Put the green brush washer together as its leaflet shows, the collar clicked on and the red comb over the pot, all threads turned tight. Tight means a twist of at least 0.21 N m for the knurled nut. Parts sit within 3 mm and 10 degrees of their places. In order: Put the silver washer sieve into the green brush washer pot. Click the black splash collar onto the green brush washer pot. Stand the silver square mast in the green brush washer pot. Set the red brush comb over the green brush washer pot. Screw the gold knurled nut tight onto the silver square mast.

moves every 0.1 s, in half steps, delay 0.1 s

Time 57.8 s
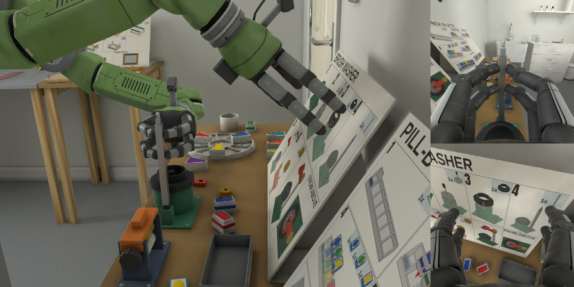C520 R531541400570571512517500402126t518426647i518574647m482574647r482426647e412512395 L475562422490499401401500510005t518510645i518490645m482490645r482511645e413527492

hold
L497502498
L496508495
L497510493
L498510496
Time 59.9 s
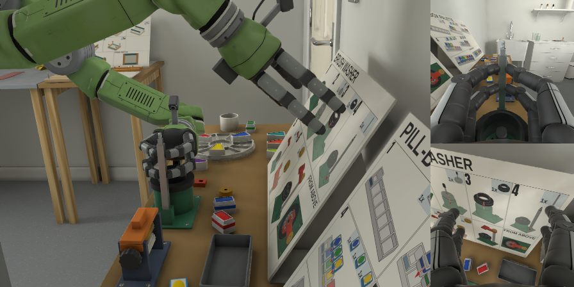C520 R531541400570571512517500402126t518426647i518574647m482574647r482426647e412512395 L475571421490498401401501510005t518510645i518490645m482490645r482511645e418529491

hold
L500500500
hold
hold
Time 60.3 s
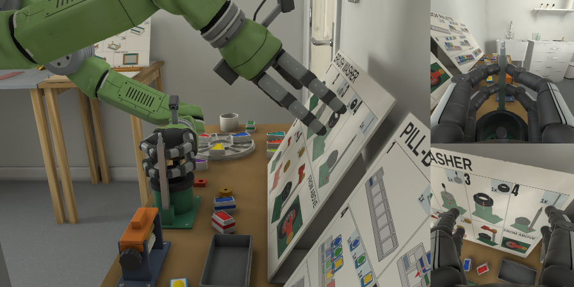C520 R531541400570571512517500402126t518426647i518574647m482574647r482426647e412512395 L475571421490499401401500510005t518510645i518490645m482490645r482511645e417529491

hold
Rt500504500i500496500m500496500r500504500 L497500500t500479488i500532481m500532481r500469482
Rt500510500i500490500m500490500r500510500 Lt500496498i500506498m500506498r500494498
Rt500512500i500488500m500489500r500512500 Lt500501500i500499500m500499500r500501500
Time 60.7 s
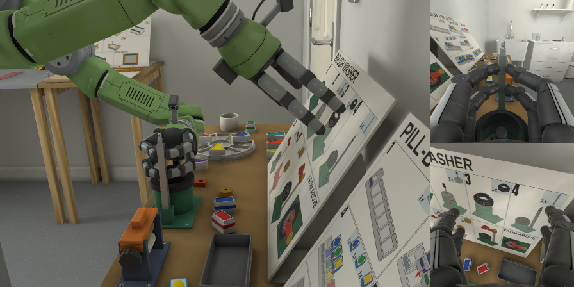C520 R531541400570571512517500402126t518429647i518571647m482571647r482429647e412512395 L475571421490499401401500510005t518511645i518489646m482490646r482511646e417529491

Rt500510500i500489500m500489500r500511500 Lt500501500i500499500r500501500
Rt500507500i500491500m500491500r500509500 Lt500501500i500499500m500499500r500501500
Rt500505500i500496500m500496500r500504500 Lt500502500i500499500m500499500r500501500
Ri500501500m500501500r500499500 Lt500508500i500492500m500492500r500508500
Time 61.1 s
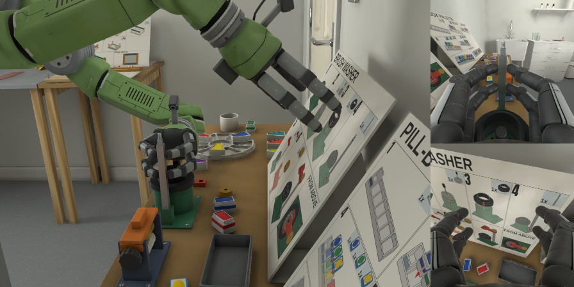C520 R531541400570571512517500402099t518442647i518557647m482557647r482443647e412512395 L475571421490499401401500510011t518514646i518487646m482487646r482514646e417529491

Rt500503501i500487501m500487501r500513501 Lt500512500i500488500m500487500r500512500
Rt500497500i500500499m500500499r500500499 Lt500508500i500490500m500490500r500509500
Rt500500499i500500499m500500499r500500499
Rt500501499 Lt500501501
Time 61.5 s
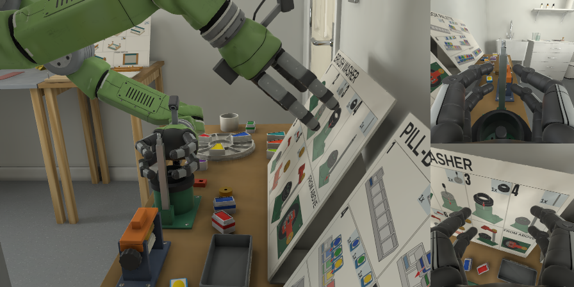C520 R531541400570571512517500402093t518443647i518552647m482553647r482448647e412512395 L475571421490499401401500510032t518524646i518476646m482476646r482524646e417529491

Lr500501500
hold
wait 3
L498496506
L499492522
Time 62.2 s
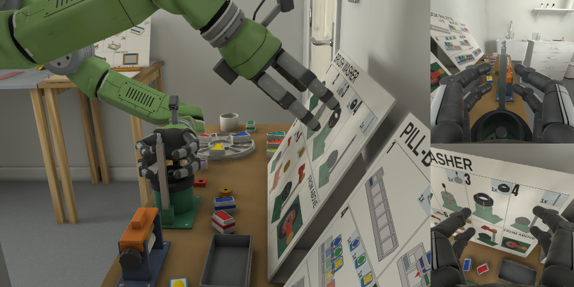C520 R531541400570571512517500402094t518445646i518555646m482555646r482445646e412512395 L475571422490499401401500510034t518525647i518475646m482475646r482525646e417529491

L501486536
L506484544
L516484543502498501500
L536482546508496506500
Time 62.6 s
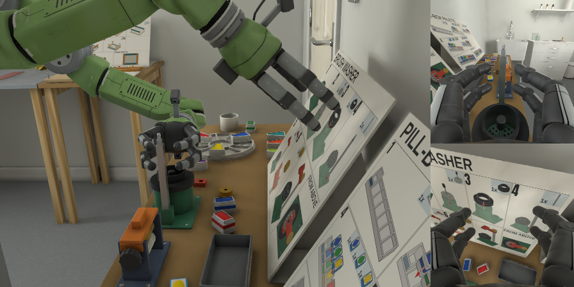C520 R531541400570571512517500402094t518445646i518555646m482555646r482445646e412512395 L476568429490499400400500510034t518525647i518475646m482475646r482525646e417528493

R495496504 L556480548517494510500
R485488514499498502500 L572478557528490516500
R470490530495492504500 L579478565538484523500
R451502554491484509500 L580476568544476524500
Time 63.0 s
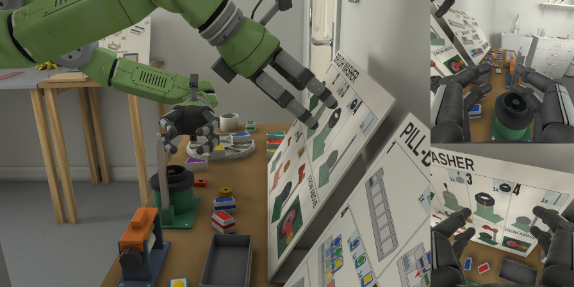C520 R530540402569571513518500402094t518445646i518555646m482555646r482445646e410512396 L489565440496514401401490503034t518525647i518475646m482475646r482525646e422524496

R436520572487476511500 L575476564546468526500
R429530577485466514500 L568478559546462526500
R429540577483458517500 L563480556542460523500
R432544577483450520500 L563482553540456519500
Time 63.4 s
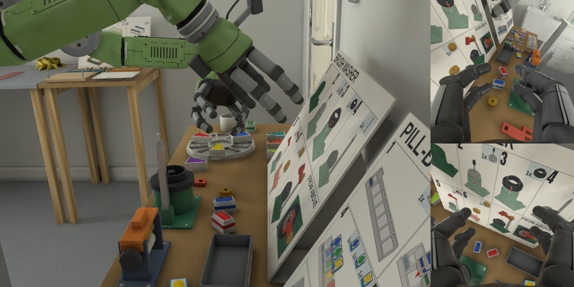C520 R517544417560578518537492408094t518445646i518555646m482555646r482445646e404512398 L505562454512545411406475475034t518525647i518475646m482475646r482525646e423518498

R435548576485446521500 L563484553539452518500
R436548575486442519500 L560486553535448513500
R435550576490440517500 L557486554531444508500
R433552575493440517500 L553486556529442504500
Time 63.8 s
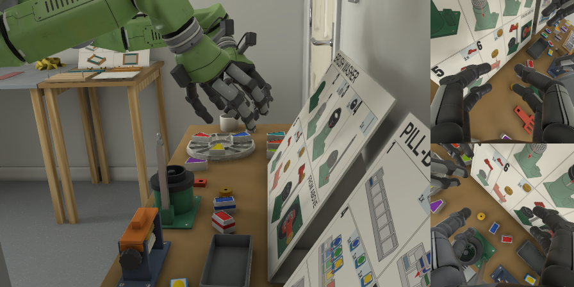C520 R503555433540587528571490430094t518445647i518555646m482555646r482445646e403512400 L520559466532567434425476439034t518525647i518475646m482475646r482525646e422515497

R434554573497442515500 L555486560527442500500
R436556575501446513500 L557488564522440496500
R440558573503452510500 L558490569519440491500
R443560568503462507500 L557494578515444486500
